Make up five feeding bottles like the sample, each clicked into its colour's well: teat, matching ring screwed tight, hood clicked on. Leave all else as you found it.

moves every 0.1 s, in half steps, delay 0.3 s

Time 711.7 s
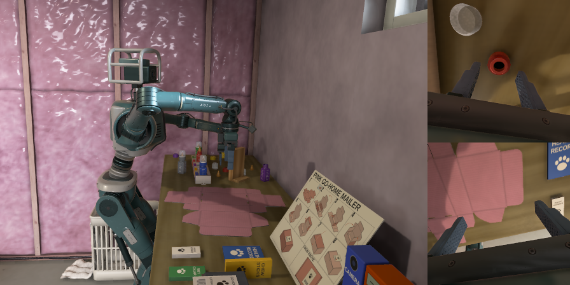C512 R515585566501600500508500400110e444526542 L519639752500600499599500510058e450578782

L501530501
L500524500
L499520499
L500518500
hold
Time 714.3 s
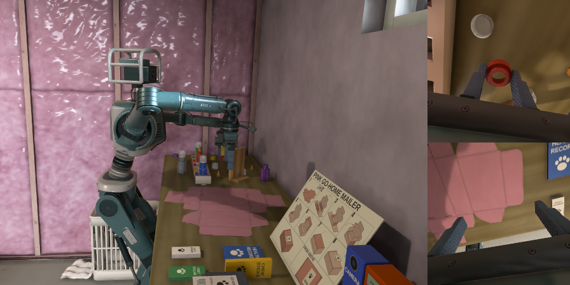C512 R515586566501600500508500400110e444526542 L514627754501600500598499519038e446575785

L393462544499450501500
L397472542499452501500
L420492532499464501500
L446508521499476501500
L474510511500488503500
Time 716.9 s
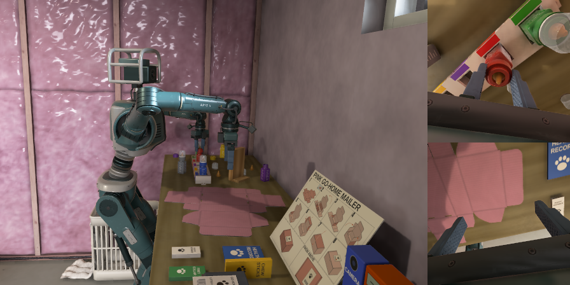C512 R515586566501600500508500400110e444526542 L478623770500600499581500558038e408563797

L499506501500612500500
L499506501500612500500
L499506501500612500500
L497506500500614500500
L497506500501614499500
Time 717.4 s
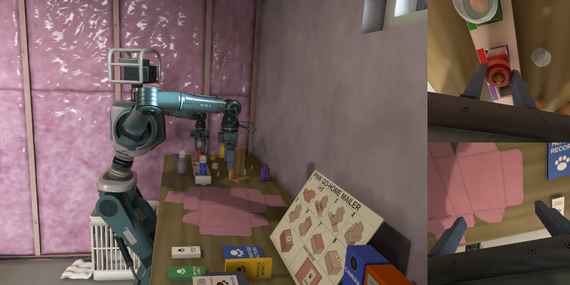C512 R515586566501600500507500400110e444526542 L478623770500600499590500457038e408563797

L499506501500612500500
L499506501500612500500
L499506501500612500500
L499506501500614500500
L497506503500614500500
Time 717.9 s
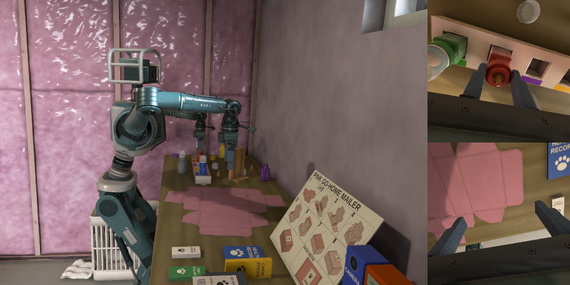C512 R515586566501600500507500400110e444526542 L478623770500600499507499400038e408563797

L497506503500612500500
L497506503500612500500
L499506501500612500500
L499506501500612500500
L499506501500614500500
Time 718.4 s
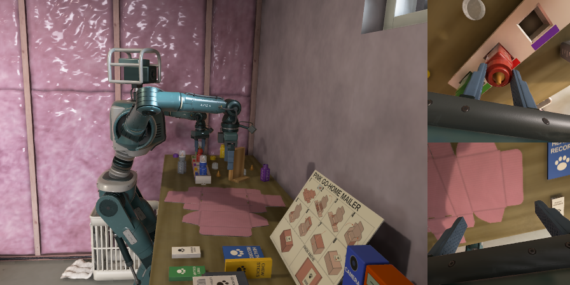C512 R515586566501600500507500400110e444526542 L478623769500600500416500446038e408563797

L497506503500614500500
L500506503500612500500
L500506503501612501500
L500504503500612500500
L500504503500612500500
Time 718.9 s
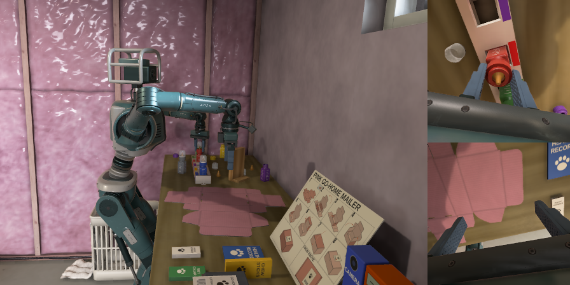C512 R515586566501600500508500400110e444526542 L478624769501600499412501548038e408563797

L499504501500614500500
L499504501500606500500
L499504501500566500500
hold
hold
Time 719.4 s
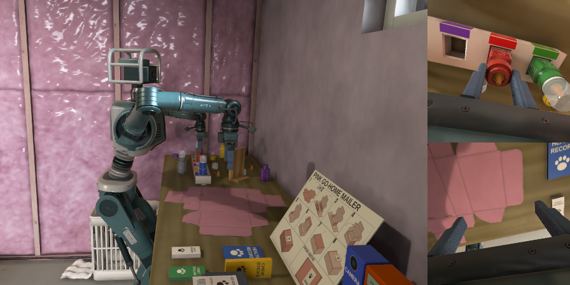C512 R515586566501600500508500400110e444526542 L478624769500600499499501600038e408563797

hold
L500502500500502500512
L500502500500494500500
L500500500500452500500
L500498500500410500500
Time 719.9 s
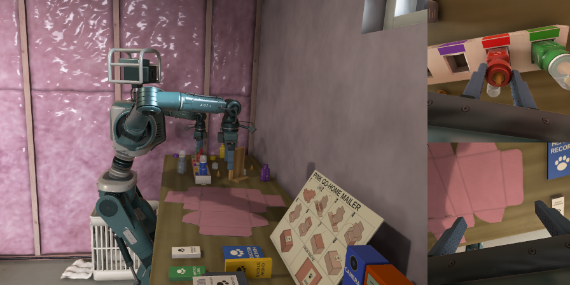C512 R515586566501600500508500400110e444526542 L478624770500600499527501596038e408563797

L500500500500394500500
L500500500500390500500
L501500501500388500500
L501500501500388500500
L500500500500388500500
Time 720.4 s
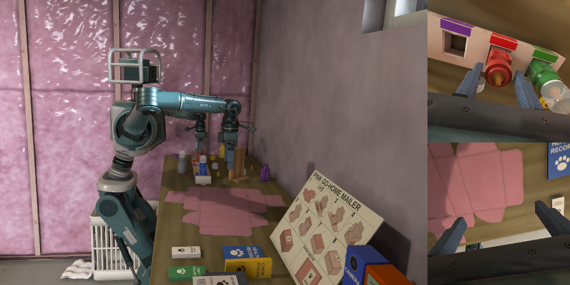C512 R515585566501600500508500400110e444526542 L478624770500600499472501596050e407563797

L499500499500390500500
L500500500500390500500
L500500500500388500500
L500500500500388500500
L500500500500390500500
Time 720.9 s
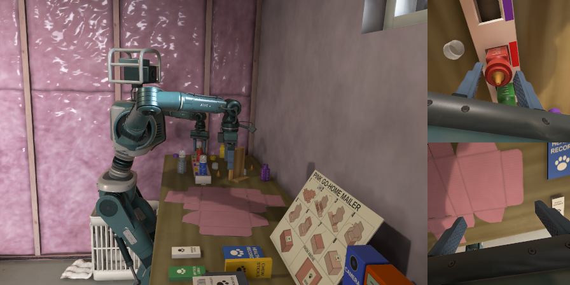C512 R515585566501600500508500400110e444526542 L478624770500600500402500522050e408564797

L500500500499390499500
L500500500499388499500
L500500500500388500500
L500500500500388500500
L500500500500388500500
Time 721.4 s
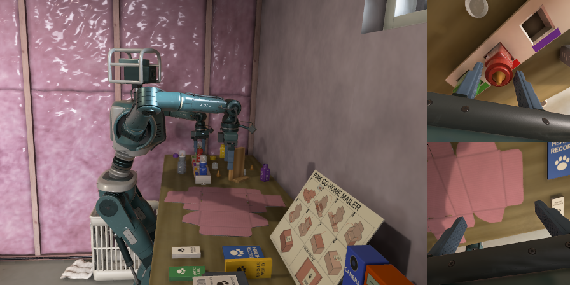C512 R515585566501600500508500400110e444526542 L478624770500600500434500425050e408564797

L500500500500390500500
L500500500500390500500
L500500500500388500500
L500500500500388500500
L500500500500390500500
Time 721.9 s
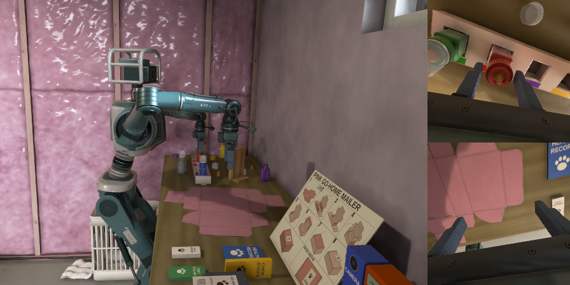C512 R515585566501600500508500400110e444526542 L478624770500600500534500406050e408564797

L500500500500390500500
L500500500500388500500
L500500500500388500500
L500500500499388499500
L500500500499388499500
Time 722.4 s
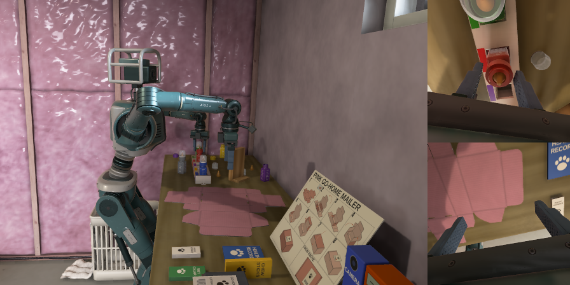C512 R515585566501600500508500400110e444526542 L478624770500600500599500484050e408564797

L500500500499398501460
L500500500499438501460
L500500500500478500460
L500500500501496499490
L500500500500500500490
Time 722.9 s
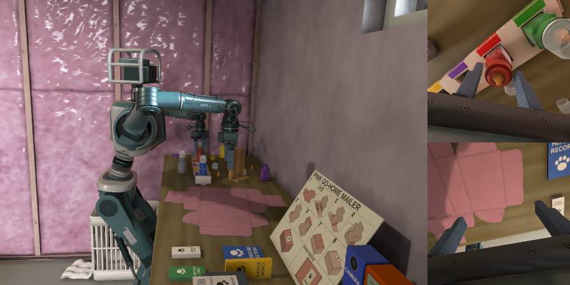C512 R515585566501600500508500400110e444526542 L478624770500600499563500577046e408564797

L500500500500500500490
hold
hold
hold
hold
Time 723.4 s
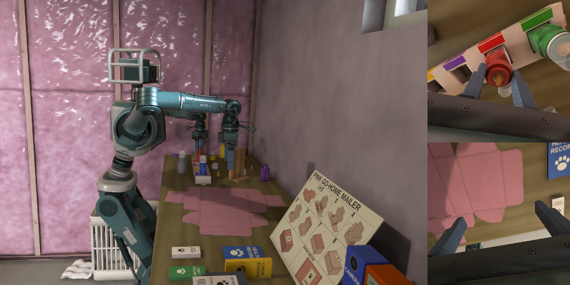C512 R515585566501600500508500400110e444526542 L478624770500600499555501583039e408564797

L500500500500548500500
L500502500500596500500
L500502500500610500500
L500502500500610500500
L500502500500612500500
L500502500501612499500
L500502500500612500500
